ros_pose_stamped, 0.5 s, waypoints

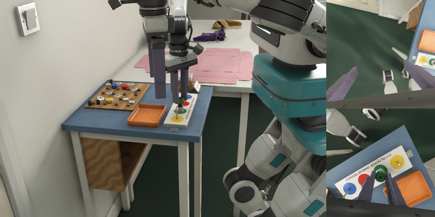R 378 -134 67, 0 0 -100, 86 51 0, 28. L 481 166 258, 0 0 -100, 0 -100 0, 128. Base. Camera 544 917 561, -9 -89 -45, -99 12 -4
right_pose: {position: {x: 0.3778, y: -0.1336, z: 0.0670}, orientation: {x: -0.496, y: -0.869, z: 0.001, w: 0.001}}
right_gripper: {position: 0.0280}
left_pose: {position: {x: 0.4806, y: 0.1658, z: 0.2577}, orientation: {x: 1.000, y: 0.000, z: 0.000, w: 0.000}}
left_gripper: {position: 0.1280}
base: {forward: 0.0000, left: 0.0000, turn_left: 0.000}

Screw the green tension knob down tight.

right_pose: {position: {x: 0.3778, y: -0.1336, z: 0.0670}, orientation: {x: -0.505, y: -0.863, z: 0.001, w: 0.001}}
right_gripper: {position: 0.0430}
base: {forward: 0.0001, left: 0.0000, turn_left: 0.000}
